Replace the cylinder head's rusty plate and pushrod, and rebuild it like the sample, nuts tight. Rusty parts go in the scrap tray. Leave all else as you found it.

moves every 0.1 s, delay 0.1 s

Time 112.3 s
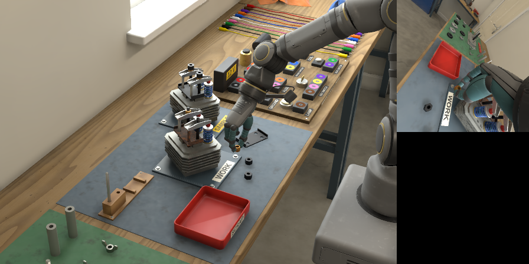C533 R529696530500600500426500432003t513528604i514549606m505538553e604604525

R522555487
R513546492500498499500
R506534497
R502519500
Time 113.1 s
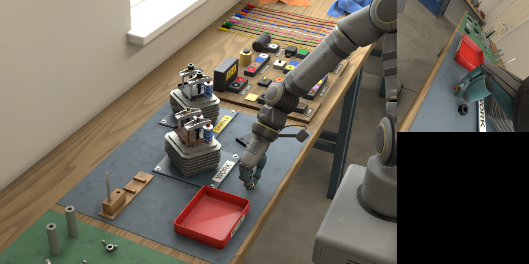C533 R535715527500600500429500430003t513528604i514549605m505538553e603611537

Rt501506499i500493498
Rt500502499i500498499
R500499501t499500500i500501500
R500498501t499499499i500502500
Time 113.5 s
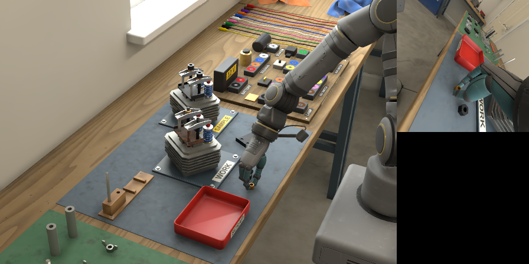C533 R535715527500600500429500430004t514527604i513550605m505538553e603611537

R500496501t499499500i500502500
R500490500t500498500i500502500
R499482500t500496500i500506500m500500501
R497467502m500500502
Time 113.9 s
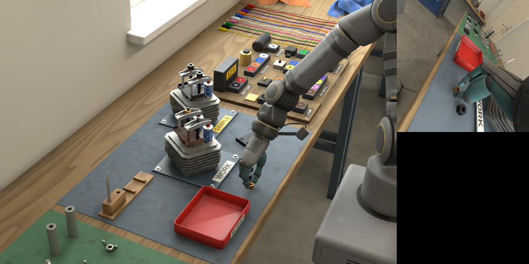C533 R535712527500600500428500430008t513525604i513553606m505538553e604609535

R493455505500501500500m500499506
R487446510500502500500i499501500m500500505
R480444515500504500500m500500505
R472447521500506500500t499499501m500500502
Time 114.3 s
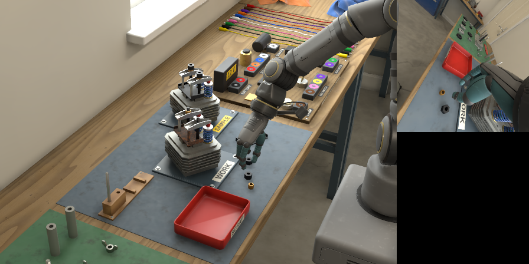C533 R531696529500600500427501432012t513522604i513557606m505537558e605603522

R466451527500508500500m500500502
R460458531499509501500m500500502
R456465534499510501500
R452473537500511501500m500500502
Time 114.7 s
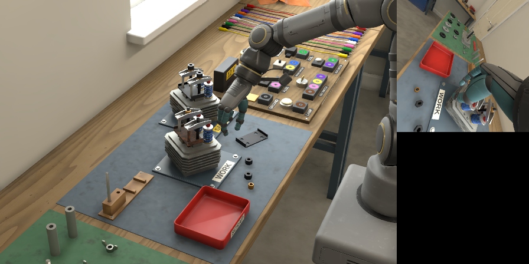C533 R518680539500600500421500439013t512521605i513557606m505537561e602604525

R451480538500511500500
R451489537500511500500
R456497534500510500500
R467508525501508501500
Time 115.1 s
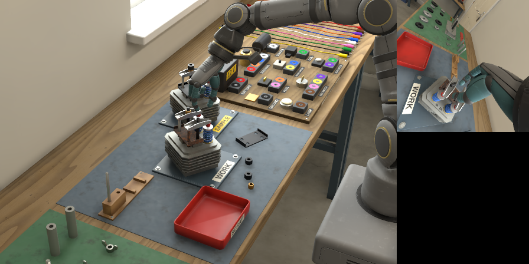C533 R502675553501600499413500450013t512521605i513557606m505537562e592612535

R480515516501505501500
R491519507
R497518503
R499513500
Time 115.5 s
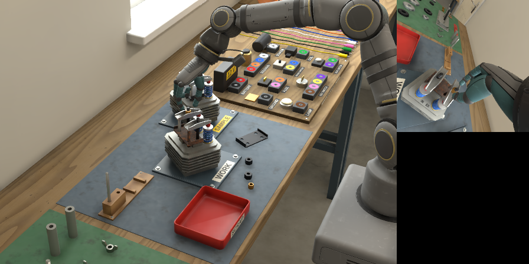C533 R497681557500600500411500454013t512521605i513557606m505537562e588616539

R500508500
hold
hold
hold
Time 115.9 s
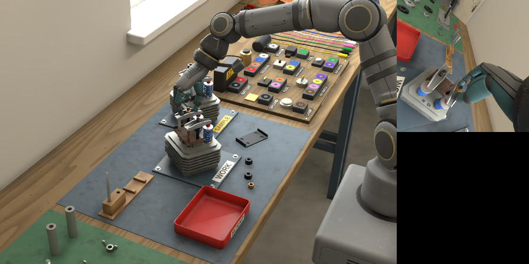C533 R497683557500600500411500454013t512521605i513557606m505537562e588617540

R501499500500493500500t500505500i500496500
R501500500500488500500t500507500i500494500
R500500501500488500500i500494500
Rt500506500i501494500
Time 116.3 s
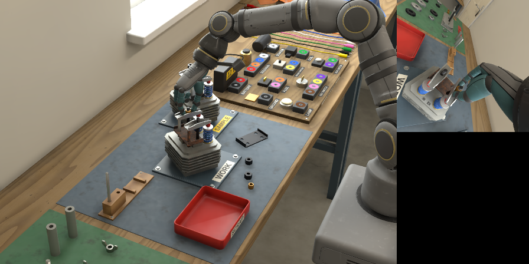C533 R497683557500600500416500445005t513527605i513552606m505537562e586619541

Rt500506500i501494500
Rt500504499i500496499
Rt500508497i501492497m500500499
Rt501510496i502490496m500500497
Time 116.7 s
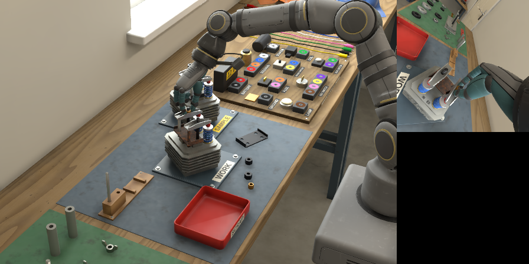C533 R497683557500600500417500444003t513528605i513550606m505537562e586619542

hold
Rt501512496i502489496m500500497
Rm500500497
hold
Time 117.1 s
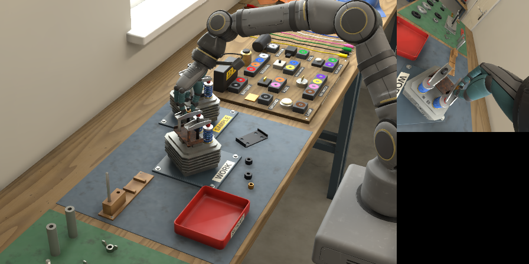C533 R497683557500600500417500444002t513529605i514550605m505537558e586619542

hold
R500492500m500500498
R500483500
R501473500
R504471501m500500498
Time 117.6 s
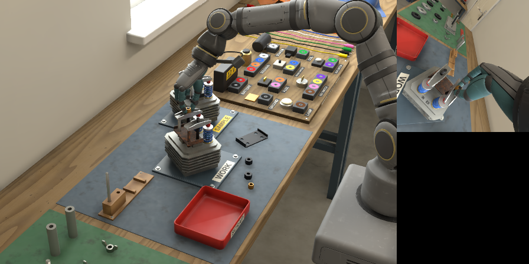C533 R497679557500600500417500444002t513529605i514550605m506537556e586618541

R514477503
R526489506
R539506509m500501498
R548521512
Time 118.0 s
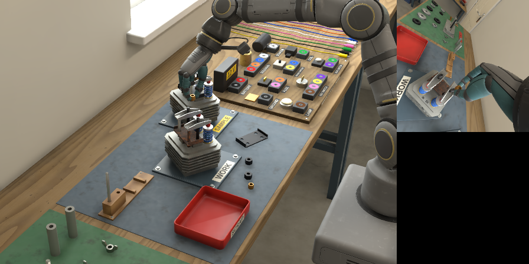C533 R503673558500600500417500444002t513529605i514550605m506537554e592614538

R552533513
R552539512
R550542511
R548545511
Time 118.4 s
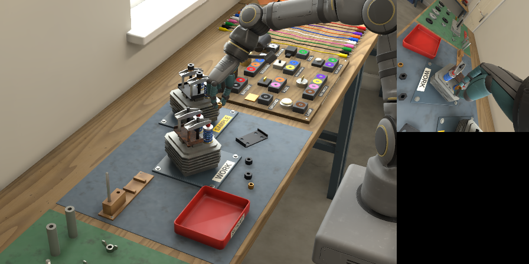C533 R520684562499600500417500444002t513529605i514550605m506538553e602611537

R545548511
R541550510e519512516
R535551509
R528550507
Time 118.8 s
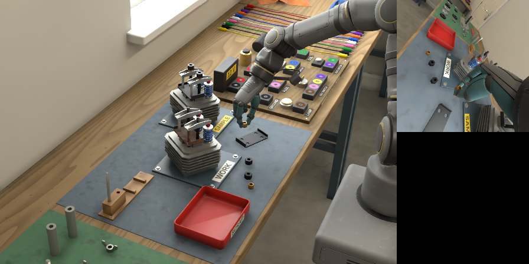C533 R536701565500600500417500444002t513529605i514550605m506538553e609614542

R518542504
R508531502
R502517500
hold
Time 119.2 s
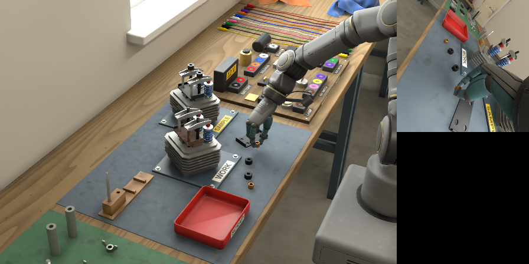C533 R542715566500600500417500444002t513529605i514550605m506538553e611619547

hold
hold
Rt502509498i501492498
Rt500503499i500497499
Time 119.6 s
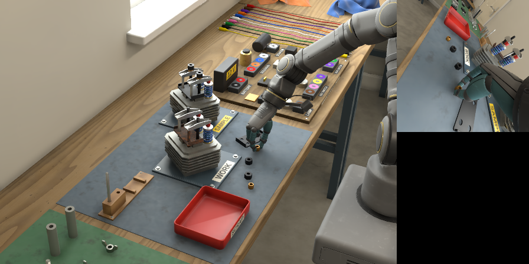C533 R542716566500600500417500444002t513529605i514550605m506538553e611620547

R500498500t500499500i500501500
R500496500
R500492500t500498500i500502500
R499489500t500498500i500502500
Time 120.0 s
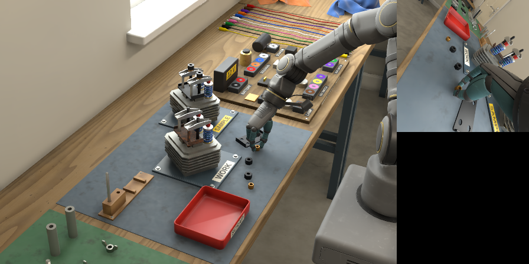C533 R542715566500600500417500444005t513527605i513552606m506538552e611619547

R499488500t500494500i500505500m500500501
R499488501t500494500i500506500m500499505
R500491501m500499504
Rm500500505
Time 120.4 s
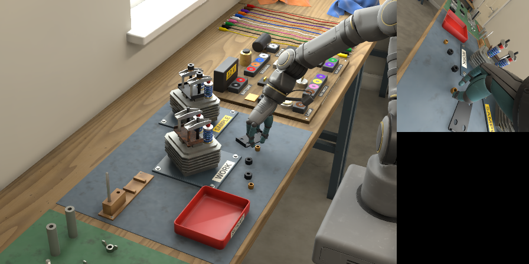C533 R542711566500600500417500444013t513522605i513557606m506538555e611617545

Rm500500505
hold
Rm500499504
Ri499500500
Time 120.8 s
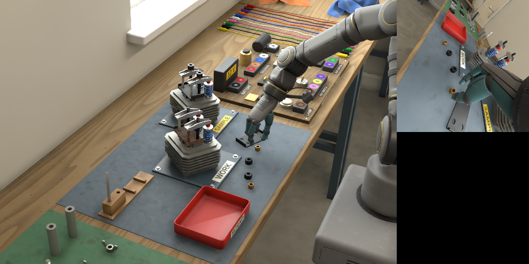C533 R542710566500600500417500444014t513521605i513558606m506537561e611617544

Rt500496500i500504500m499499504
Rt500487501i501515501m499503518
Rt500477500i503524500m498522536
Rt500474498i503524498m498544538
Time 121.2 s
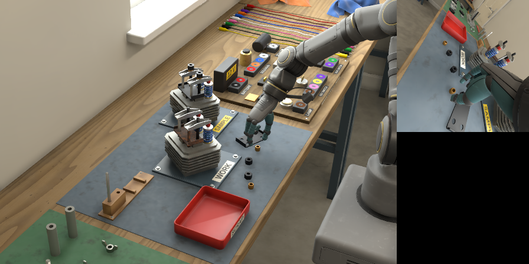C533 R542710566500600500417500444034t513509606i514572607m504539581e611617544

Rt500480497i504517497m499545524
Rm500534508
Rt500495499m500517500
hold
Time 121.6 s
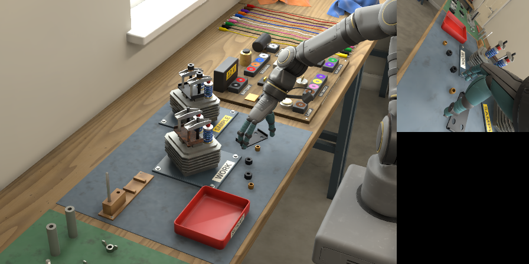C533 R542710566500600500417500444081t512490603i518589604m503587606e611617544

hold
hold
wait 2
R499493500500502500500t500503501i500493501m500497500
R497484500500507500500t500508501i500487501m500491500
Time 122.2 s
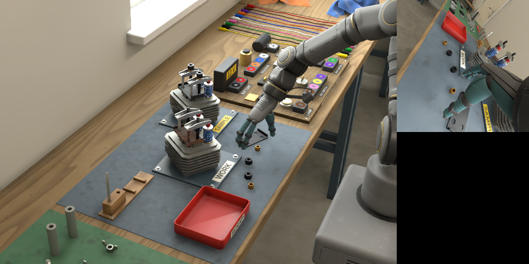C533 R542710566500600500417500444081t512490603i518587604m503589605e611617544

R493472500500520500500t500511501i500485501m500487500
R487465501500533500500t500512500i500487500m500488500
R481462500500544500500t500512500i500487500m500488500
R475463500500550500500t500512500i500488500m500488500
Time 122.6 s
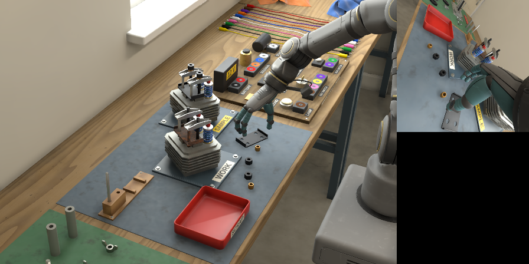C533 R538699566500600500404500474056t513504604i518569605m503574605e611608533

R470465499500552500500t500513500i500495500m500488500
R466467497500551500500t500511500i500495500m500495500
R465471495500545500500t500504500m500495500
R466474494500538501500t500503500m500497500
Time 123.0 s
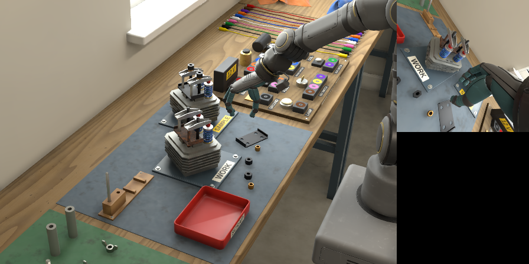C533 R528687566501600500406501533034t512516605i518562605m503564605e603601514

R466477493500533501500m500499500
R465478490499531501500t501506499i500496499m500498499e485500489
R462478485499531501500t500501500i500499500m500499500e482501493
R461479478500531501500t500504500i500497500m500498500
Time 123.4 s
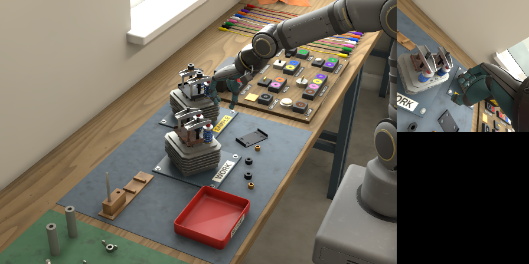C533 R516680563501600499425501566028t513519604i518559605m503561605e598601510

R461481468501530500500t500499501i500502501m500500501
R466486461501526500500t500499500i500502500
R477495460501519500500
R489505466501512501500
